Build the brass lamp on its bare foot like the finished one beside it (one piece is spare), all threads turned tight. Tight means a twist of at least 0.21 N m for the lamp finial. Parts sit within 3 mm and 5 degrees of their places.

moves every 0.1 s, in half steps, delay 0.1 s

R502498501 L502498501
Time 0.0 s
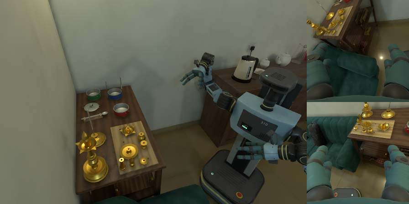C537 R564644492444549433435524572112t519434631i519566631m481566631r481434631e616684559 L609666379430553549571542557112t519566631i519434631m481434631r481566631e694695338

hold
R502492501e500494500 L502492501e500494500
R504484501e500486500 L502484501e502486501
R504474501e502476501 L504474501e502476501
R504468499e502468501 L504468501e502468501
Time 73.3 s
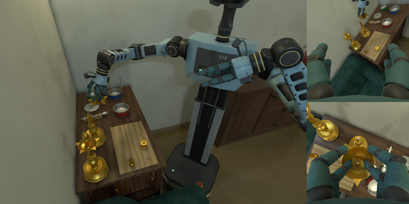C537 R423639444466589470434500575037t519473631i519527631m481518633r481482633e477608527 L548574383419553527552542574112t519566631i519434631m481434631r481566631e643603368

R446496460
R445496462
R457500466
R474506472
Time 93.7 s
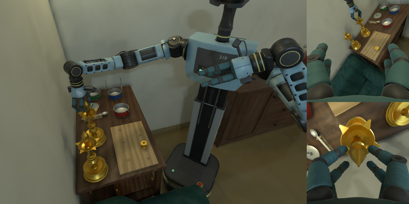C537 R409650436500600499501499400038t518473631i519527631m481527631r481474631e469603485 L548574383419553527552542574112t519566631i519434631m481434631r481566631e643603368

R511502481500366500500
R516502484499366502500e499494497
R519502488499368502500e499496504
R522502493499368502500e497498509
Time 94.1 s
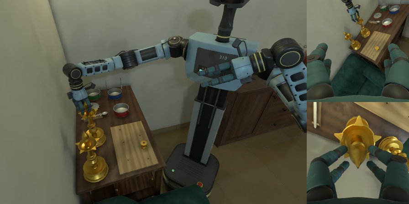C537 R410651433501600500575499434038t518473631i519527631m481527631r481474631e469602482 L548574383419553527552542574112t519566631i519434631m481434631r481566631e643603368

R523502493500366500500
R526504498500366500500
R525504502500368500500
R520502505499396502500
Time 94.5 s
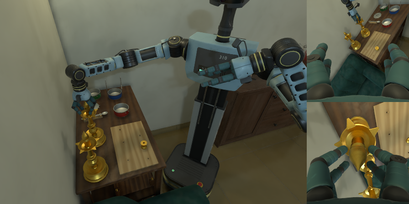C537 R414652432500600500598500521038t518473631i519527631m481527631r481474631e468602486 L548574383419553527552542574112t519566631i519434631m481434631r481566631e643603368

R513500505500440500500
R508498503500478500500
hold
hold
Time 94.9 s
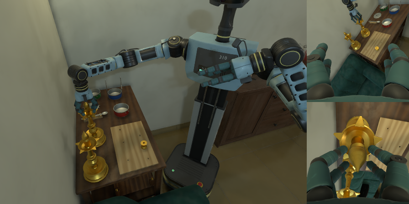C537 R416652432500600500589500546038t518473631i519527631m481527631r481474631e468602488 L548574383419553527552542574112t519566631i519434631m481434631r481566631e643603368

Rt500501500i500499500m500499500r500501500
Rt500512500i500488500m500488500r500512500
hold
Rt500506500i500494500m500495500r500505500
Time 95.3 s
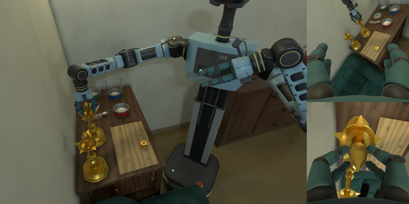C537 R415652432500600500589500545027t518479631i519522631m481521631r481479631e468602488 L548574383419553527552542574112t519566631i519434631m481434631r481566631e643603368

Rt500504498i500493498m500495498r500505498
Rt500509496i500485494m500489495r500511495
Rt500514494i500479491m500483492r500517492
R497498501500530500500
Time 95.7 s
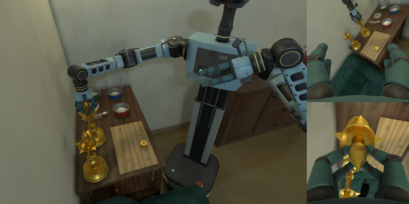C537 R415652432500600500589500545024t518480631i519520631m481508627r481492627e468602488 L548574383419553527552542574112t519566631i519434631m481434631r481566631e643603368

R492498499500578500500t500515495i500477491m500490496r500510496
R485498499500618500500
R482498502500636500500
R482498509500640500500
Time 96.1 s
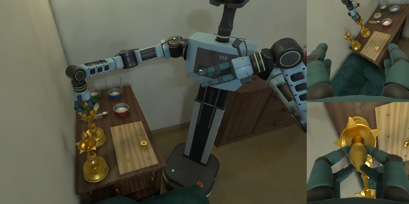C537 R413652432501600500599499487023t518481631i519520631m481506627r481494627e469602484 L548574383419553527552542574112t519566631i519434631m481434631r481566631e643603368

R483498513499642502500
R486498516501642503500
R491498520502642501500
R495498521500640500500e499498504
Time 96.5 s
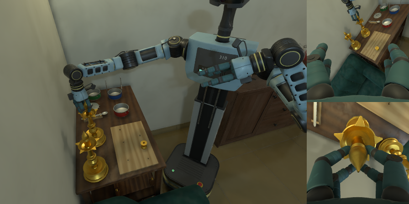C537 R410652433500600500562500421023t518481631i519520631m481506627r481494627e469602483 L548574383419553527552542574112t519566631i519434631m481434631r481566631e643603368

R498498523500640500500
R504498525500640500500
R510498525500642500500
R514498522500642500500
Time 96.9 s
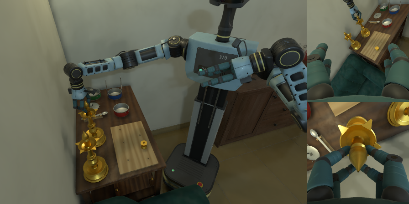C537 R409652437500600500479500402023t518481631i519520631m481506627r481494627e469603485 L548574383419553527552542574112t519566631i519434631m481434631r481566631e643603368

R519498519500642500500
R523498514500640500500
R524498510500642500500
R525498507501642498500e503512516
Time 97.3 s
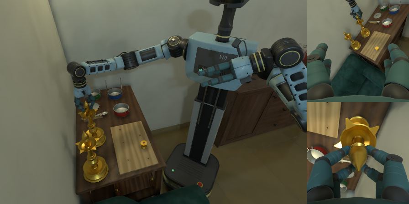C537 R411652441500600500411500454023t518481631i519520631m481506627r481494627e469607490 L548574383419553527552542574112t519566631i519434631m481434631r481566631e643603368

R527498501500642500500e502514511
R525498496500642500500
R524498491500642500500
R521498488500642500500
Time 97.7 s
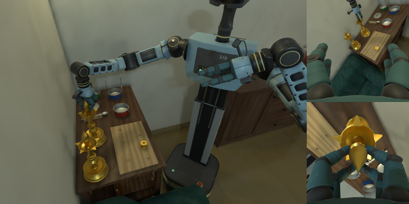C537 R416652440500600500413500550023t518481631i519520631m481506627r481494627e470610493 L548574383419553527552542574112t519566631i519434631m481434631r481566631e642603368

R519498483500640500500
R513498481500640500500
R509498480500642500500
R503498478500642500500
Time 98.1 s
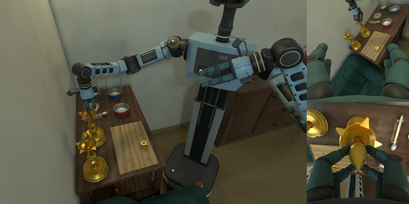C537 R418652438500600500472500596023t518481631i519520631m481506627r481494627e471613491 L549574383419553527552542574112t519566631i519434631m481434631r481566631e642603368

R499498478500642500500e508502465
R497498484499610502500
R498498493499562502500
hold
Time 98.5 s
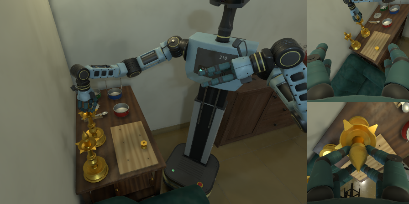C537 R418652434500600500548500588023t518481631i519520631m481506627r481494627e473614485 L549574383419553527552542574112t519566631i519434631m481434631r481566631e643603368

hold
R504498501500500500500
Rt500514495i499478491
Rt500507498i500489496m500497498r500503498
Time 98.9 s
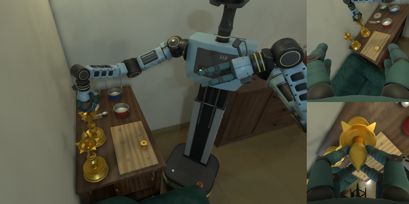C537 R417652434500600500552500586023t518481631i519520631m481506627r481494627e473614484 L548574383419553527552542574112t519566631i519434631m481434631r481566631e643603368

Rt500499500i500501500m500501500r500499500
Rt500498500i500502500m500502500r500498500
Rt500496500i500504500m500504500r500496500
Rt500492500i500508500m500513502r500487502
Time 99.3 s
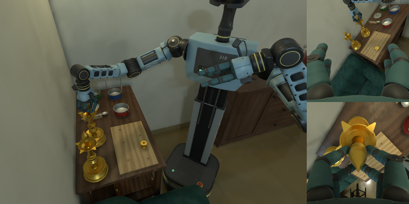C537 R418652434500600500552500586028t518479631i519523631m481508627r481492627e473614484 L548574383419553527552542574112t519566631i519434631m481434631r481566631e643603368

Rt500492500i500507500m500515503r500485503
Rt500497500i500502500m500514503r500486503
Rm500509502r500491502
R504498506500470500500m500506502r500494502
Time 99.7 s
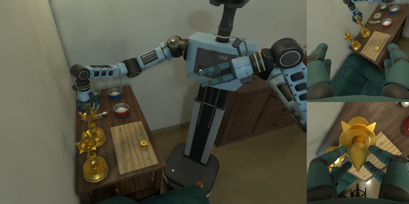C537 R418652434500600500552500586040t518472631i519528631m481523630r481477630e473615484 L548574383419553527552542574112t519566631i519434631m481434631r481566631e643603368

R507498515500422500500
R507498522500382500500
R504496525500364500500m500501500r500499500
R500498523500360500500
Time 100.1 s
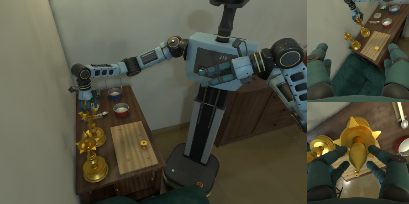C537 R418652436500600500505500600039t518473631i519527631m481526631r481474631e472614487 L549574383419553527552542574112t519566631i519434631m481434631r481566631e643603368

R495498521500358500500
R491498520500358500500
R488498517500358500500
R485498514498358499500
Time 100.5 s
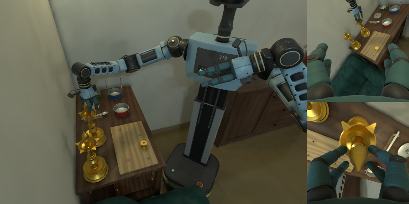C537 R417652440500600501426499567039t518473631i519527631m481527631r481473631e471612492 L548574383419553527552542574112t519566631i519434631m481434631r481566631e643603368

R482498509498358499500
R480498504500358500500
R480498497500358500500
R481498493500358500500
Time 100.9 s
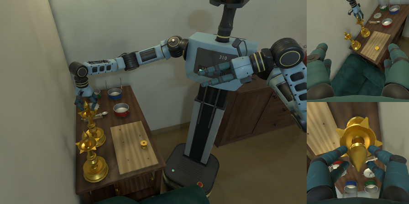C537 R413652441500600500401500485039t518473631i519527631m481527631r481473631e469609492 L548574383419553527552542574112t519566631i519434631m481434631r481566631e643603368

R485498488500358500500
R488496485499358502500
R493496483499358502500
R496498482499358502500
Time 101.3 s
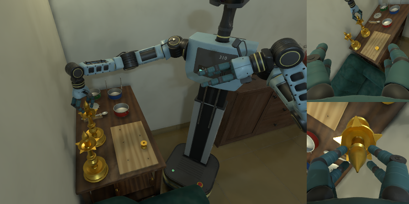C537 R409652438500600500459500409039t518473631i519527631m481527631r481473631e469605486 L548574383419553527552542574112t519566631i519434631m481434631r481566631e643603368

R501498479499358502500
R505498479500358500500
R511498481500358500500e500486483
R515496482500358500500
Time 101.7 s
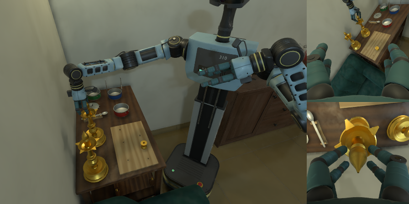C537 R409652435500600500535500406039t518473631i519527631m481527631r481473631e469603483 L548574383419553527552542574112t519566631i519434631m481434631r481566631e643603368

R517496487499358502500
R522498491500358500500
R525498494500358500500
R526498498500358500500
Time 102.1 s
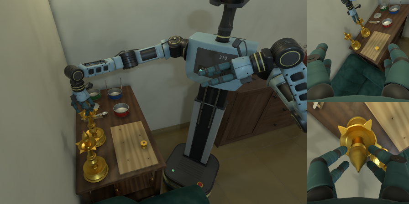C537 R412652432500600500595500468039t518473631i519527631m481527631r481473631e469602484 L548574383419553527552542574112t519566631i519434631m481434631r481566631e643603368

R527498503500358500500
R521498505500388500500
R513498505500436500500
hold
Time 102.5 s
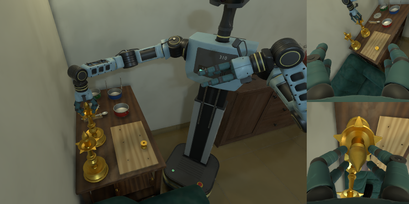C537 R415652432500600501589500545039t518473631i519527631m481527631r481473631e468603488 L548574383419553527552542574112t519566631i519434631m481434631r481566631e643603368

hold
hold
R504498501t500507500i500492500m500493500r500507500
Rt500512500i500487500m500488500r500512500
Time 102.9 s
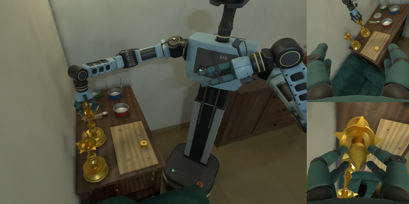C537 R416652432500600500587500549036t518474631i519526631m481526631r481474631e468603488 L548574383419553527552542574112t519566631i519434631m481434631r481566631e643603368

Rt500512500m500488500r500512500
Rt500503499i500494498m500494498r500506498
Rt501508496i500486494m500490495r500510495
Rt501513494i500478490m500485492r500515492
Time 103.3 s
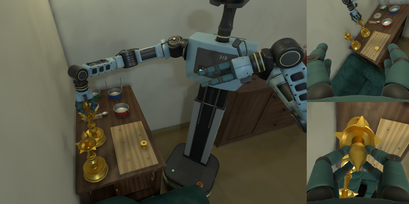C537 R416652432500600500587500549025t518479632i519521632m481515630r481485630e468603488 L548574383419553527552542574112t519566631i519434631m481434631r481566631e643603368

R502498501500512500500
R494498500500554500500t500515495i500477491m500490496r500510496
R486498497500600500500
R481498500500630500500
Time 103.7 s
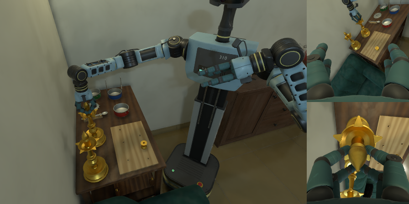C537 R415652432500600500595500532023t519480631i519520631m481506626r481494626e468603488 L549574383419553527552542574112t519566631i519434631m481434631r481566631e643603368

R482498504500640500500e504492476
R482498511499642502500
R485496514499642502500
R487498519500642500500
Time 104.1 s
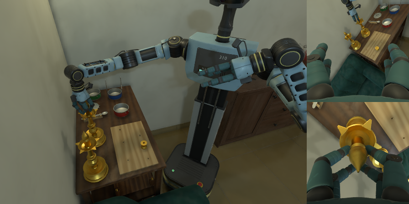C537 R410652433500600500579500439023t519481631i519520631m481506626r481494626e469602483 L548574383419553527552542574112t519566631i519434631m481434631r481566631e643603368

R491498520500642500500
R497498522502642501500
R502498524502642501500
R506498525500642500500
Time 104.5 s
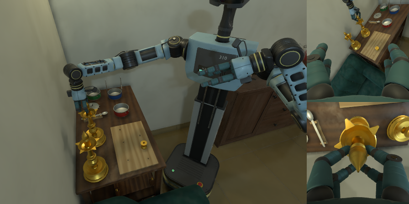C537 R409652436500600500503500400023t519481631i519520631m481506626r481494626e469603484 L548574383419553527552542574112t519566631i519434631m481434631r481566631e643603368

R511496523500642500500e498510523
R516498520500642500500e499510527
R519498517500642500500
R523498514500642500500
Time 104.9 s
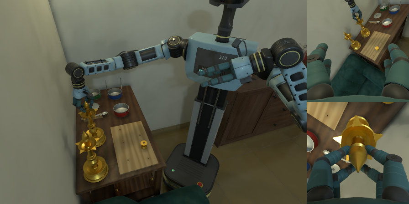C537 R410652440500600500424500434023t519481631i519520631m481506626r481494626e469606490 L548574383419553527552542574112t519566631i519434631m481434631r481566631e643603368

R526496509500642500500
R526496505500642500500
R525498500500642500500
R525498494498642499500
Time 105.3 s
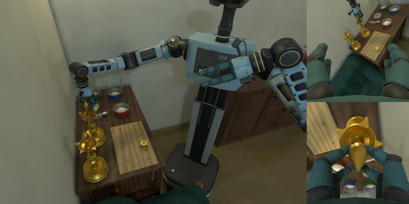C537 R414652441500600500401500517023t519481631i519520631m481506626r481494626e470609493 L548574383419553527552542574112t519566631i519434631m481434631r481566631e643603368

R525498490498644499500
R520498486500644500500
R517498483500642500500e505512479
R511498481500642500500t500514495i501477490
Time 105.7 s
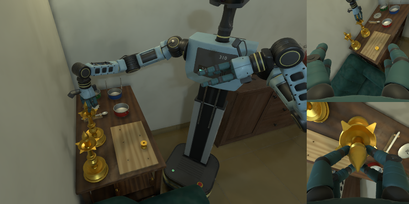C537 R417652439500600500442500581023t519481631i519520631m481506626r481494626e471612493 L548574383419553527552542574112t519566631i519434631m481434631r481566631e643603368

R507498479500642500500
R501498479500642500500
R498496480500632500500
R498498487500588500500i501477490
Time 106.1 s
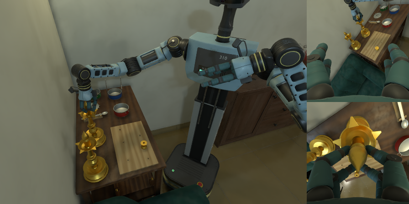C537 R418653435500600500536500593023t518481631i519520631m481506626r481494626e472614486 L549574383419553527552542574112t519566631i519434631m481434631r481566631e643603368

R499498496499542502500i501477490
Ri501477490
Ri501477490
R504496501500500500500i501477490
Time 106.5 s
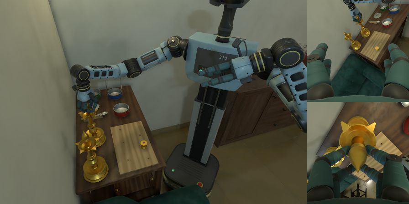C537 R417653434500600500552500585023t518481631i519520631m481506626r481494626e473615484 L549574383419553527552542574112t519566631i519434631m481434631r481566631e643603368

Ri501477490
Ri501477490
Ri501477490
Ri502477490
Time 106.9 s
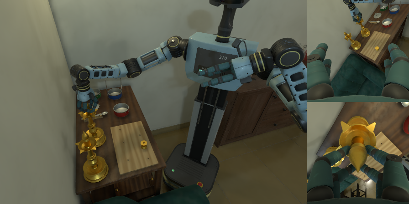C537 R417653434500600500552500585023t518481631i519520631m481506626r481494626e473615484 L548574383419553527552542574112t519566631i519434631m481434631r481566631e643603368

R503496503i502477490
Ri502477490
Ri502477490
Ri502477490
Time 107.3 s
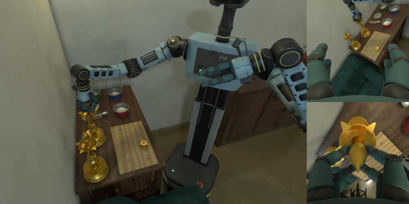C537 R417653434500600500552500585023t518481631i519520631m481506626r481494626e473615484 L548574383419553527552542574112t519566631i519434631m481434631r481566631e643603368

Ri502477490
Ri502477490
Rt500513496i502478491
Rt500506499i501489497m500497499r500503499
